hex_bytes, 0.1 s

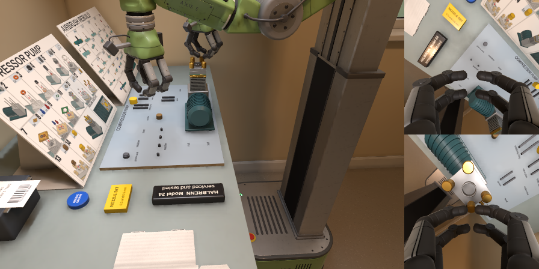R 7 279 918, 7 99 10, -84 0 54, 11, tips 18 -13 131, 18 13 131, -18 10 130, -18 -11 130. L -131 271 601, 0 100 0, -69 0 73, 15, tips 19 15 131, 18 -16 131, -18 -15 130, -18 15 130. Base. Camera 1278, 0 55 84, 100 0 0

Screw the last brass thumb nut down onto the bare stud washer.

80A7F180A81280088CE7B8008008008008008008007F1800800800800800800800800800800E1C800800800800800800800800800800800800800800800
